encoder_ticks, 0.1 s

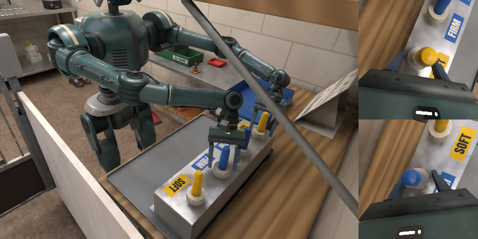R joints 85 -5 -96 44 -121 92 107, 628 -61 151, 30 -44 -84, -83 -56 0, 68. L joints 81 33 -86 48 -64 71 -71, 632 211 146, 10 -53 -84, -98 -19 0, 68. Torso joints 472. Base. Camera 844 -551 690, -52 62 -58, 75 67 5
3010,1989,960,2546,667,3091,3266,68,2968,2422,1066,2596,1319,2856,1243,68,472,0,0,2048

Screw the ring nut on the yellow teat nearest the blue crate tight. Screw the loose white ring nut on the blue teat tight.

3034,1991,970,2563,677,3116,3266,68,2991,2443,1070,2618,1319,2877,1258,68,472,0,0,2048
